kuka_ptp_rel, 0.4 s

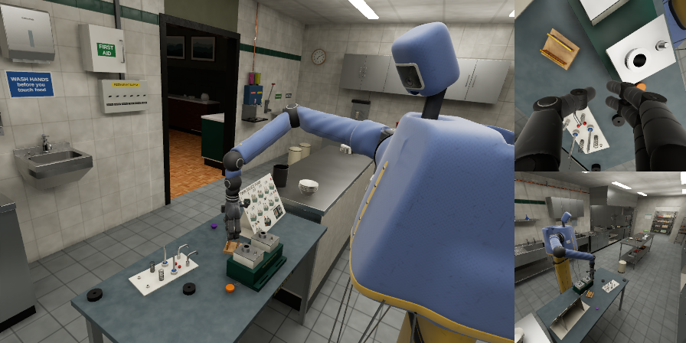R joints 96 40 -118 110 -65 -3 25, 688 -223 187, -1 2 -100, -67 74 2, 16, tips 0 -19 175, 15 20 177, -15 20 177. Torso joints 914. Base. Camera 250 842 921, 28 -90 -34, -94 -32 8

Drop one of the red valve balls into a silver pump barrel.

PTP_REL {A1 2.10, A2 -4.94, A3 -3.76, A4 -9.05, A5 3.67, A6 5.07, A7 -35.50}
SET_thumb({thumb_x 0.0, thumb_y -0.3, thumb_z 0.4})
SET_index({index_x 0.0, index_y -0.1, index_z 0.4})
SET_middle({middle_x 0.0, middle_y -1.9, middle_z -0.3})
SET_torso({t1 -10.0})
